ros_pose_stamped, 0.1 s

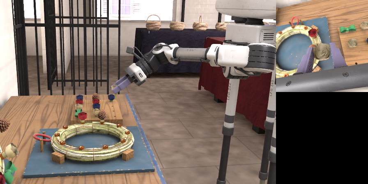R 777 -33 173, 79 -16 -59, -19 -98 1, 36. Base. Camera 1174 1117 482, -38 -89 -26, -92 39 2
pose: {position: {x: 0.7773, y: -0.0333, z: 0.1725}, orientation: {x: 0.889, y: -0.083, z: 0.449, w: 0.046}}
gripper: {position: 0.0359}
base: {forward: 0.0000, left: 0.0000, turn_left: 0.000}

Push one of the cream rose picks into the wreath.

pose: {position: {x: 0.7911, y: 0.0177, z: 0.1689}, orientation: {x: 0.887, y: -0.085, z: 0.452, w: 0.042}}
gripper: {position: 0.0335}
base: {forward: 0.0001, left: -0.0001, turn_left: 0.000}
